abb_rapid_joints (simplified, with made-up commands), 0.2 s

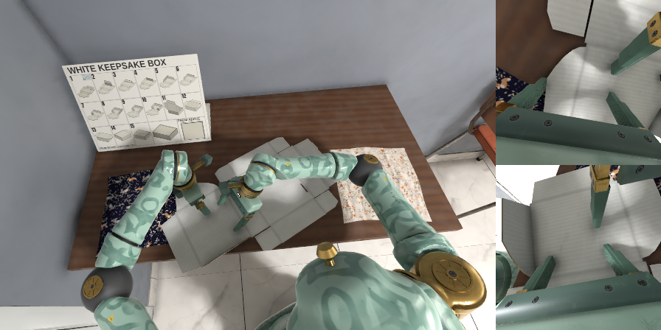R joints 91 23 -75 99 -114 79 -48, 527 42 18, -5 58 -81, 100 9 0, 89. L joints 104 23 -82 77 -127 111 -69, 625 106 24, -3 -10 -99, -100 -7 4, 110. Torso joints 140. Base. Camera 270 90 764, 45 -21 -87, -46 -89 -2
T_ROB_R: MoveAbsJ [90.7,23.5,-74.8,98.8,-113.8,79.3,-48.0], v10, fine, tool0;
T_ROB_R: g_MoveTo 89.2;
T_ROB_L: MoveAbsJ [104.2,23.2,-82.2,76.6,-127.0,111.0,-69.0], v10, fine, tool0;
T_ROB_L: g_MoveTo 110.0;
Set_torso [139.7];
Set_base [0.0,0.0,0.0];

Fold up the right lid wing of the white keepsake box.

T_ROB_R: MoveAbsJ [90.1,23.1,-75.6,98.2,-114.5,79.1,-47.8], v40, fine, tool0;
T_ROB_R: g_MoveTo 89.4;
T_ROB_L: MoveAbsJ [105.0,23.3,-82.3,77.0,-126.5,112.1,-69.0], v30, fine, tool0;
Set_base [-0.1,0.0,0.0];
